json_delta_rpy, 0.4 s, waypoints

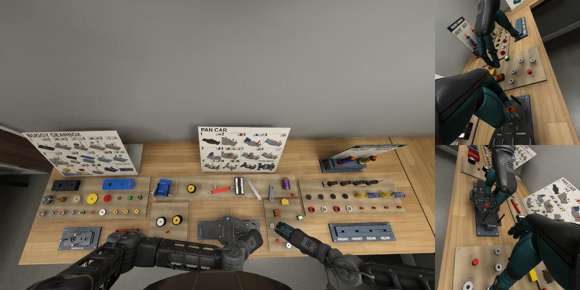R 82 -312 109, 1 1 -100, 57 82 1, 96, tips 15 -12 123, 21 106 124, 4 106 125, -13 107 122. L 77 -145 84, 1 0 -100, -42 91 0, 2, tips 15 -34 124, 16 -59 126, 7 -44 63, -10 -42 56. Base. Head 0 69. Camera 216 0 887, 36 0 -93, 0 -100 0

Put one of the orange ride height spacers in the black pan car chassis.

{"right": {"position": {"x": -0.1, "y": -0.1, "z": 0.0}, "thumb": {"thumb_x": -0.1, "thumb_y": 0.0, "thumb_z": 0.0}}, "left": {"position": {"x": 2.5, "y": 2.1, "z": -13.2}, "rotation": {"roll": -0.5, "pitch": -0.5, "yaw": 0.0}, "grip": 0.00, "thumb": {"thumb_x": 0.9, "thumb_y": -9.7, "thumb_z": -2.9}, "index": {"index_x": 1.5, "index_y": 10.4, "index_z": -3.3}, "middle": {"middle_x": -0.1, "middle_y": 0.0, "middle_z": -0.1}, "ring": {"ring_x": 0.0, "ring_y": 0.0, "ring_z": -0.1}}, "head": {"pan": -0.1, "tilt": 0.0}}
